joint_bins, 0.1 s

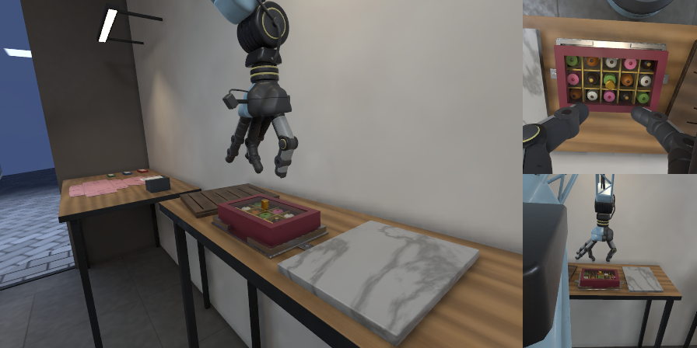R joints 47 33 26 108 -19 43 -94, 618 -281 146, 0 1 -100, 11 99 1, 56, tips 0 -40 176, 30 122 159, 0 39 178, -30 124 158. Torso joints 570. Camera 221 -690 232, 66 73 -18, 73 -68 -6

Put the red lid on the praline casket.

127 127 128 124 129 132 128 101 128 128 128 128 129 127 128 128 128 128 128 128 128
